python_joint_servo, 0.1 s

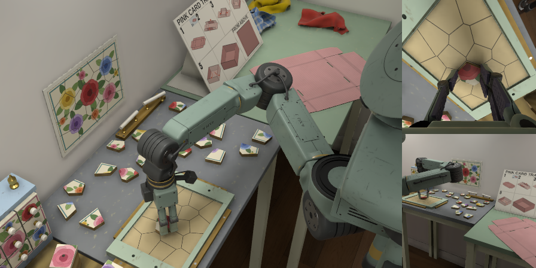R joints 49 102 -80 124 -75 91 -154, 603 98 38, 0 0 -100, -76 65 0, 47. Torso joints 568. Base. Camera 176 680 976, 36 -65 -67, -88 -48 -1
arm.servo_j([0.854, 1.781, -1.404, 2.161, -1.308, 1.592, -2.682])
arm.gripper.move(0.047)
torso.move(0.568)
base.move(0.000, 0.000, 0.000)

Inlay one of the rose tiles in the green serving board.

arm.servo_j([0.858, 1.777, -1.403, 2.159, -1.305, 1.589, -2.679])
arm.gripper.move(0.072)
